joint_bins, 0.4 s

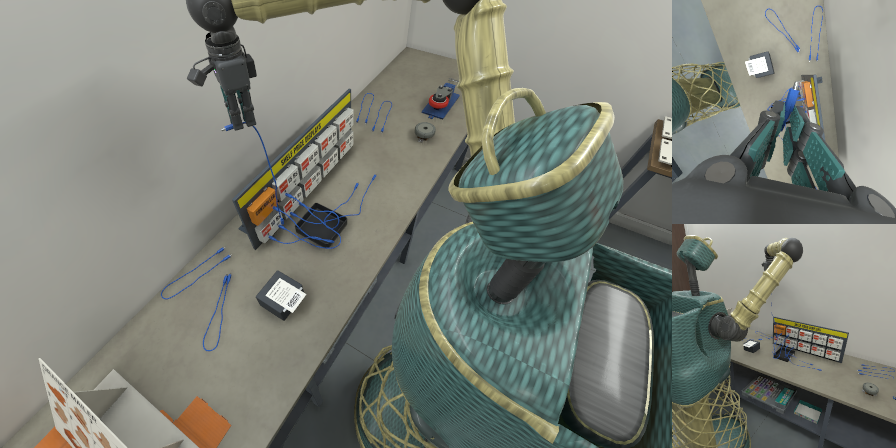R joints 152 28 51 94 -39 -86 -12, 676 -105 1444, 3 3 -100, 84 -54 1, 11. Torso joints 709. Base. Camera 147 337 1912, 33 -49 -81, -86 -51 -4

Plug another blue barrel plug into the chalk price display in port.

128 128 128 127 128 128 128 1 128 128 128 128
